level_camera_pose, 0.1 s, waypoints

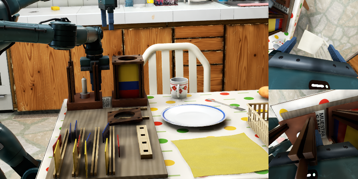R -164 456 1570, 0 100 0, 100 0 9, 13. L -125 253 1836, 1 100 0, -31 0 95, 110. Base. Camera 532, -1 29 96, 100 3 0
R459614642500600500600500509013 L469563709501600500469500595110 B500500500

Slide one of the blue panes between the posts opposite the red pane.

R459613642500600500600500509013
